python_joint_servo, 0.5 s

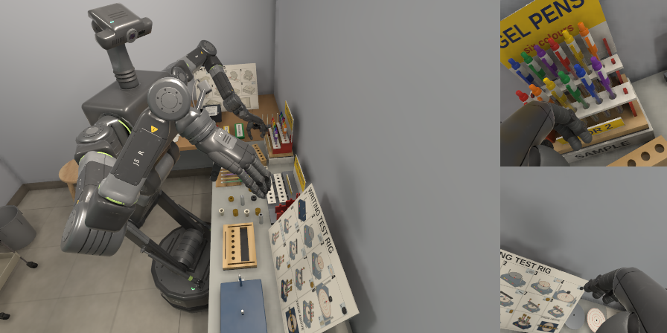R joints 91 55 -44 101 73 -108 36, 459 -314 526, 0 0 -100, 100 0 0, 96, tips 15 -12 123, 21 106 124, 4 106 125, -13 107 122, -28 104 102. L joints 21 92 -61 131 18 -53 109, 318 392 130, 7 -14 -99, -84 -54 1, 42, tips 15 -19 124, 24 -76 125, 6 -76 125, -10 -40 66, -21 -39 60. Torso joints 384. Base. Camera 599 -689 928, -21 71 -67, 97 25 -4
right.servo_j([1.590, 0.959, -0.772, 1.769, 1.273, -1.883, 0.626])
right.gripper.move(0.096)
right.move_thumb(0.015, -0.012, 0.123)
right.move_index(0.021, 0.106, 0.124)
right.move_middle(0.004, 0.106, 0.125)
right.move_ring(-0.013, 0.107, 0.122)
right.move_little(-0.028, 0.104, 0.102)
left.servo_j([0.366, 1.605, -1.066, 2.290, 0.314, -0.930, 1.897])
left.gripper.move(0.042)
left.move_thumb(0.015, -0.019, 0.124)
left.move_index(0.024, -0.076, 0.125)
left.move_middle(0.006, -0.076, 0.125)
left.move_ring(-0.010, -0.040, 0.066)
left.move_little(-0.021, -0.039, 0.060)
torso.move(0.384)
base.move(0.000, 0.000, 0.000)

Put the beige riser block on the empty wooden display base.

left.servo_j([0.326, 1.515, -1.100, 2.229, 0.190, -0.956, 1.947])
left.move_ring(-0.010, -0.040, 0.065)
left.move_little(-0.021, -0.038, 0.060)
